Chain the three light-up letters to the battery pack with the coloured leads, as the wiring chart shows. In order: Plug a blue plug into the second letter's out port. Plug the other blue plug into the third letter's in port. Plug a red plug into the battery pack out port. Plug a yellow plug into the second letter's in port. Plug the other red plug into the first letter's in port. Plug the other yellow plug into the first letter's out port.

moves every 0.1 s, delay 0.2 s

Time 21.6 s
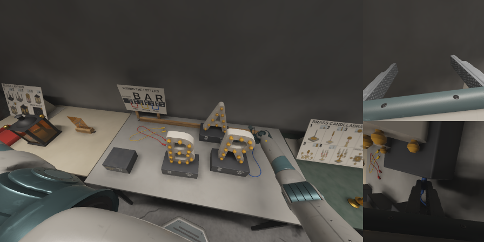C545 R573686380431566530566574489012e605623278 L423486351556507583583506444128e347556302

R502497504
R501497500
R501497499
hold
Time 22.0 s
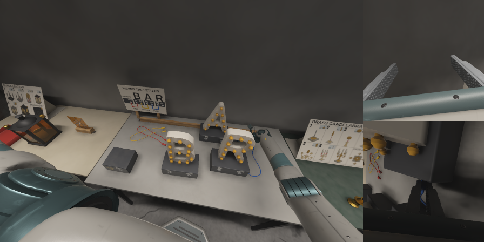C545 R574686382431566529566574489012e604621281 L423486351556507583583506444128e347556302

R501497501
R501497503
R501497504
hold
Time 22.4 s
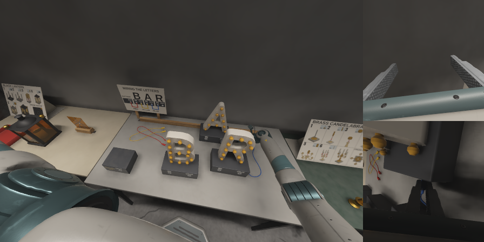C545 R574686381431566530566574489012e605622278 L423486351556507583583506444128e347556301

hold
hold
hold
R501497503501501500518
R502496502
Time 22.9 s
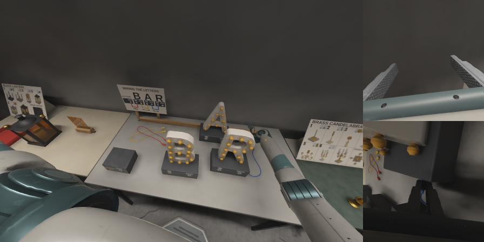C545 R574686381431566530566574489012e605622279 L423486351556507583583506444128e347556302

R506492498
R512485493
R521475487501501499500
R528472481502501498500
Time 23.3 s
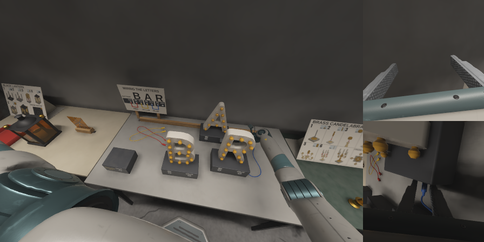C545 R574685382431566531566574489030e605622279 L423486351556507583583506444128e347556301

R534481475503501495500
R538493472505502492503
R545500480509505486500e526510458
R553501491513508481500
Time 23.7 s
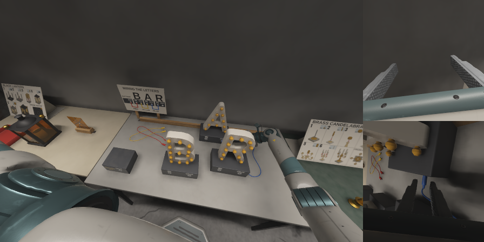C545 R581678377433567533568573489030e613622272 L423486351556507583583506444128e347556301

R562496503517510474500
R569494509520512469500
R572495502520511465500
R570496489519510463500
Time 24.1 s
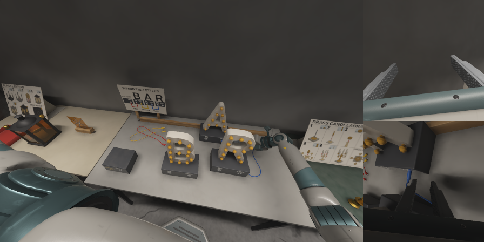C545 R596678373449574545580560492033e621625259 L423486351556507583583506444128e347556301

R563495473513508464500e518507447
R554493462508508466500
R541497466503507472500
R530504476501507479500
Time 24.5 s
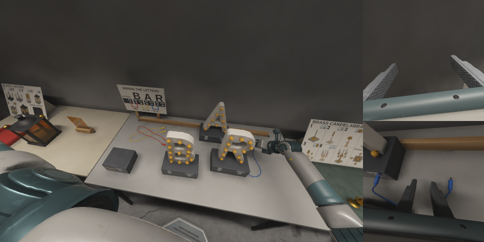C545 R618678372484576563596527490033e628626244 L423486351556507583583506444128e347556301

R519511491
R511516500499503493500
R506513504
hold
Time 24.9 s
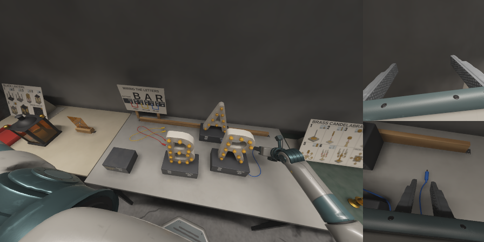C545 R629678364508576565599503484033e630628235 L423486351556507583583506444128e347556302

R501502500500500500500
hold
hold
hold
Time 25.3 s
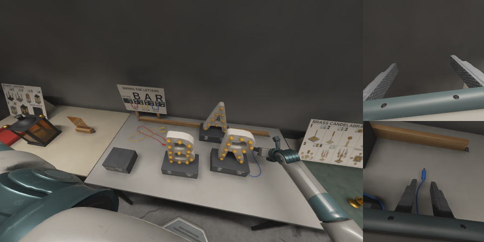C545 R630681365511576564599500483033e628629236 L423486351556507583583506444128e347556301

R502508511500499500500
R504516523500498500500
R504522530
R505524530500498499500
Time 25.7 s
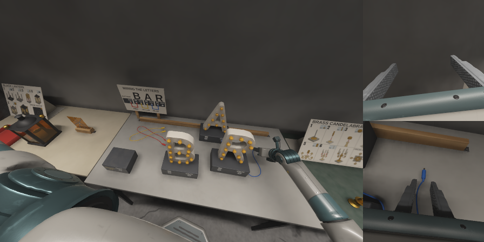C545 R631682365511576564599500483033e628629237 L423486351556507583583506444128e347556302

R504522524
R503519517
R502513509
R501507504
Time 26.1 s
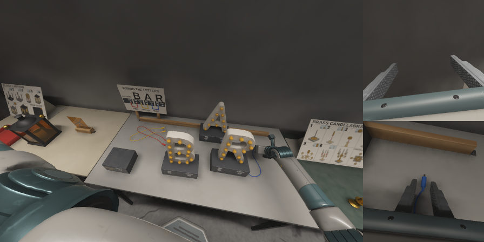C545 R632689374509576564599500485033e624629246 L423486351556507583583506444128e347556301

hold
R501500500501500500467
hold
hold
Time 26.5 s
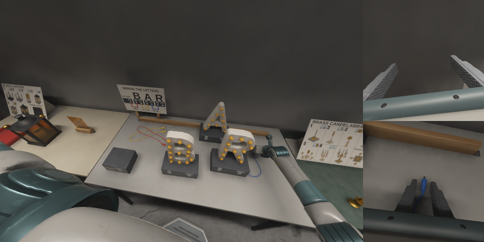C545 R632693377510576564599500486033e622629249 L423486351556507583583506444128e347556301

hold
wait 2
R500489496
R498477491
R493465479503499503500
